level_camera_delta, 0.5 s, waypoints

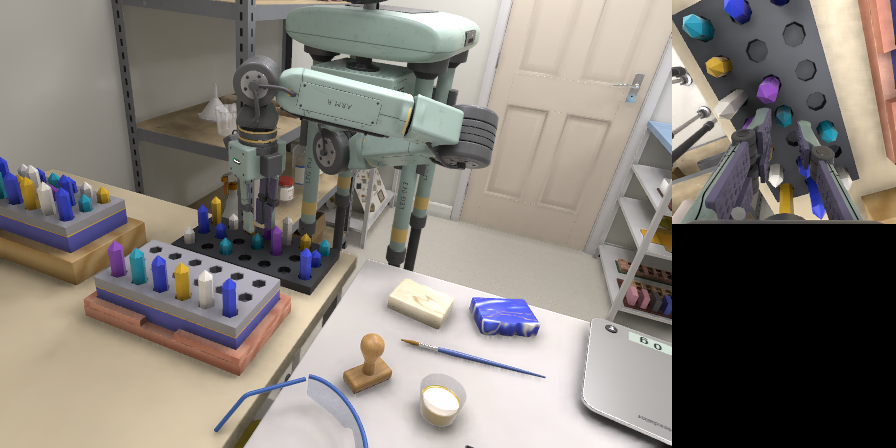R -108 394 735, 0 100 0, -69 0 -72, 25. Base. Camera 1370, 4 47 88, 100 -9 0

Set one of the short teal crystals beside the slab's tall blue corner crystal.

R500536500500500500488 B500500500
